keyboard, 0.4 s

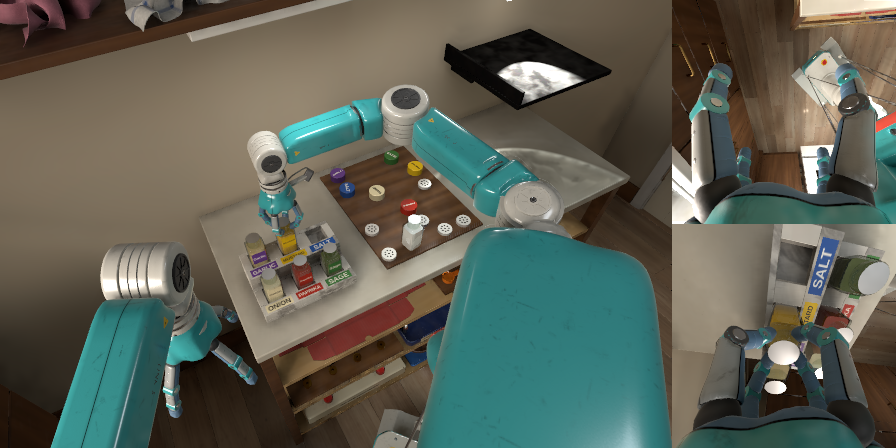R -162 744 664, 1 100 1, -14 1 -99, 27, tips 0 -20 122, 20 0 122, 0 20 122, -21 0 123. L -214 571 255, 0 100 0, 36 0 93, 126, tips 0 73 123, 73 0 123, 0 -73 123, -73 0 123. Base. Camera 1659, -4 75 66, 100 5 0

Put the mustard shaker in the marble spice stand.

R> f9 s1 x15
